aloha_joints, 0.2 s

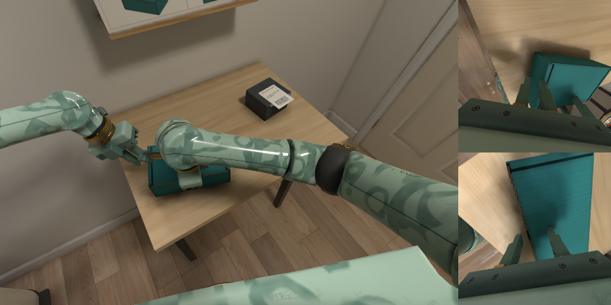R joints 52 6 -74 93 73 -118 22, 421 32 75, 25 1 -97, 97 4 25, 49. L joints 80 39 -102 81 120 -64 53, 495 169 74, -4 -39 -92, 3 -92 39, 18. Torso joints 391. Base. Head -10 55. Camera 116 -13 596, 56 -10 -82, -18 -98 0
[1.391, 0.686, -1.772, 1.420, 2.101, -1.125, 0.924, 0.16, 0.908, 0.102, -1.288, 1.626, 1.280, -2.062, 0.392, 0.45, 0.391, 0.000, 0.000, 0.000, -0.182, 0.966]

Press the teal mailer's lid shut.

[1.380, 0.662, -1.790, 1.393, 2.084, -1.129, 0.934, 0.14, 0.905, 0.098, -1.289, 1.606, 1.267, -2.044, 0.375, 0.45, 0.390, 0.000, 0.000, 0.000, -0.184, 0.965]
